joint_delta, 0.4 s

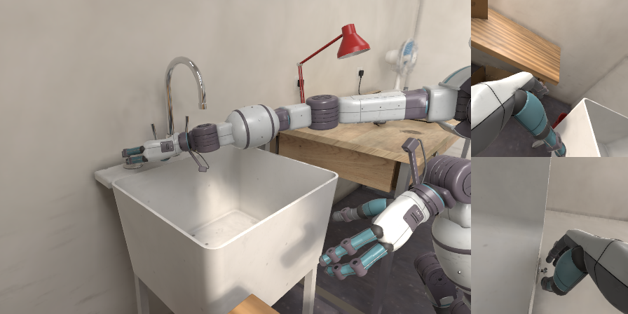R joints 120 14 -91 39 7 -22 19, 1223 -155 892, 78 -50 -38, 61 76 23, 37, tips 21 30 153, 30 87 154, 6 88 154. L joints 52 13 7 140 1 -99 86, 690 304 897, 72 -40 -56, -40 -91 13, 119, tips 21 13 152, 30 -130 154, 6 -130 154. Torso joints 267. Camera 891 826 1267, 0 -94 -35, -100 0 0

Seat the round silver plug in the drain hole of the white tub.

R498464499413510552490495t500499501i500500500m500499500 L500500501500501500500500t500500500
